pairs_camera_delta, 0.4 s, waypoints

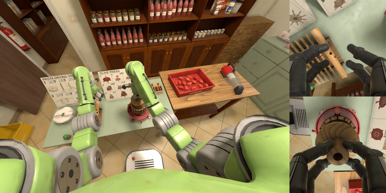R -52 -2 709, 0 55 83, -19 -82 54, 15, tips 20 -14 145, 18 16 146, -18 17 145, -18 -17 145. L -377 6 779, 0 56 83, 95 26 -17, 34, tips 19 25 146, 18 -25 147, -18 -25 146, -18 25 146. Base. Head -5 56. Camera 859, 0 -56 -83

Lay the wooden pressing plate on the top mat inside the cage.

R: position x=+0 y=+22 z=+33 rotation rx=+0.5 ry=-0.1 rz=+0.6 grip=-15 thumb thumb_x=-2 thumb_y=+29 thumb_z=-17 index index_x=+2 index_y=-44 index_z=-30 middle middle_x=+2 middle_y=-43 middle_z=-29 ring ring_x=+2 ring_y=+43 ring_z=-29 | L: position x=+0 y=+0 z=+0 thumb thumb_x=+0 thumb_y=+0 thumb_z=+0 index index_x=+0 index_y=+0 index_z=+0 middle middle_x=+0 middle_y=+0 middle_z=+0 ring ring_x=+0 ring_y=+0 ring_z=+0 | base forward=+0 left=+0 turn_left=+0.0 | head pan=+0.2 tilt=+0.0
